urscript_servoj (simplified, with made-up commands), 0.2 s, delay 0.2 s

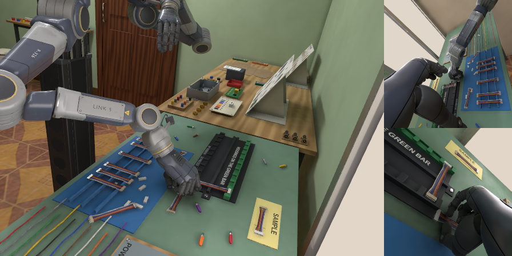R joints 72 61 -115 104 22 -51 59, 467 -247 -3, 1 0 -100, 100 -2 1, 2, tips 18 35 106, 20 60 108, 7 44 66, -10 41 59, -21 41 53. L joints 47 75 -43 144 95 -83 27, 249 40 319, 10 -24 -97, -37 89 -26, 96, tips 15 12 123, 21 -106 124, 4 -106 125, -13 -107 122, -28 -104 102. Torso joints 583. Base. Camera 633 -815 490, -24 87 -44, 94 33 12
right: servoj([1.2632, 1.0728, -2.0142, 1.8128, 0.3827, -0.8921, 1.0370])
right: rq_move(251)
right: set_thumb([0.018, 0.035, 0.106])
right: set_index([0.020, 0.060, 0.108])
right: set_middle([0.007, 0.044, 0.066])
right: set_ring([-0.010, 0.041, 0.059])
right: set_little([-0.021, 0.041, 0.053])
left: servoj([0.8151, 1.3062, -0.7484, 2.5138, 1.6657, -1.4555, 0.4691])
left: rq_move(0)
left: set_thumb([0.015, 0.012, 0.123])
left: set_index([0.021, -0.106, 0.124])
left: set_middle([0.004, -0.106, 0.125])
left: set_ring([-0.013, -0.107, 0.122])
left: set_little([-0.028, -0.104, 0.102])
set_torso([0.583])
set_base([0.000, 0.000, 0.0000])

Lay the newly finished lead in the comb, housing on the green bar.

right: servoj([1.2639, 1.1152, -1.9751, 1.8652, 0.4383, -0.9342, 1.0225])
right: rq_move(255)
right: set_thumb([0.019, 0.048, 0.098])
right: set_index([0.021, 0.047, 0.099])
right: set_middle([0.007, 0.045, 0.063])
right: set_ring([-0.010, 0.042, 0.056])
right: set_little([-0.021, 0.042, 0.051])
left: servoj([0.8156, 1.3062, -0.7473, 2.5144, 1.6668, -1.4557, 0.4693])
set_base([0.000, 0.000, 0.0003])
